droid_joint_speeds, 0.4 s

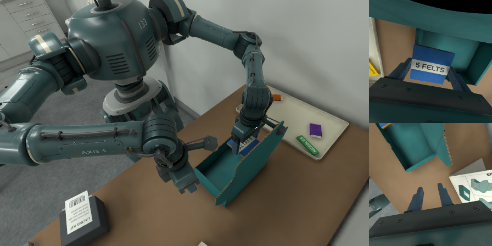R joints 100 34 -103 91 99 -74 -19, 516 -121 996, 8 14 -99, 96 -26 4, 36. L joints 69 30 -75 85 72 -92 50, 510 141 900, 0 0 -100, -5 -100 0, 88. Torso joints 420. Base. Camera 703 -227 1459, -56 37 -74, 64 76 -11

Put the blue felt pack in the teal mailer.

[0.00, 0.00, 0.00, 0.00, 0.00, 0.00, 0.00, 0.67, -0.04, -0.60, -0.15, -0.44, -0.14, 0.12, 0.26, 0.30, 0.000, 0.000, 0.000, 0.000]
